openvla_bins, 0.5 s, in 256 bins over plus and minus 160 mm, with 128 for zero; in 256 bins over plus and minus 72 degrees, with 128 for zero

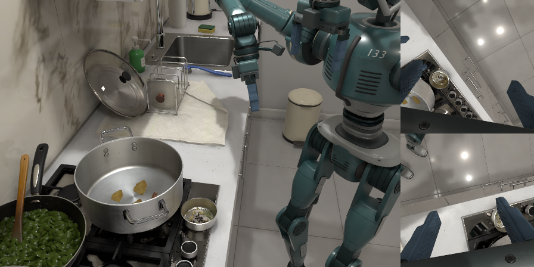R 149 -82 1032, 20 95 25, -15 28 -95, 72. L 264 -177 876, 0 83 56, 57 46 -68, 110. Camera 793, 0 -83 -56

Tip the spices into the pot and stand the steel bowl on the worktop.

93 211 111 111 182 138 135 128 128 128 128 128 128 255
